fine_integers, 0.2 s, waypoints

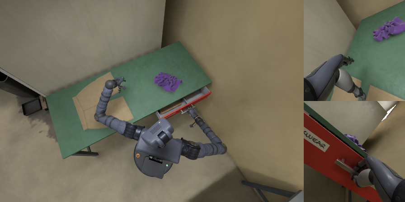R 525 -205 724, 43 44 -79, 55 57 62, 0, tips 15 43 122, 21 51 124, 5 48 122, -13 49 121, -28 60 109. L 434 459 1077, 0 0 -100, -100 0 0, 96, tips 15 12 123, 21 -106 124, 4 -106 125, -13 -107 122, -28 -104 102. Base. Camera -65 38 2183, 37 10 -92, 30 -95 1
52493,-20525,72410,10384,25551,8788,0,1499,4290,12242,2069,5110,12425,517,4823,12230,-1252,4932,12142,-2796,5999,10924,43417,45889,107703,22211,-22179,-13,9600,1503,1198,12309,2110,-10566,12424,397,-10619,12530,-1254,-10691,12154,-2814,-10437,10222,0,0,0

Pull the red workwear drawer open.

50820,-22241,72897,10451,25495,8772,0,2099,7968,9951,1912,3058,11281,512,4374,11978,-1144,4378,11853,-2672,5706,10837,43235,45924,107764,22224,-22191,10,9600,1503,1198,12309,2110,-10565,12424,397,-10619,12530,-1254,-10691,12154,-2814,-10437,10222,-2,0,4
